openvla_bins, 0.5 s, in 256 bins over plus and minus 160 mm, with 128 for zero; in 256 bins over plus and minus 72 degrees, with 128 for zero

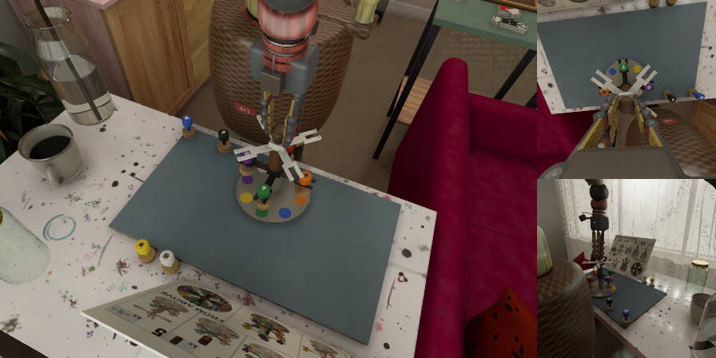R 21 -93 640, -1 53 85, -89 -39 23, 30. Camera 680, 5 -59 -80

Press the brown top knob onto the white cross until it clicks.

128 130 131 128 128 128 40
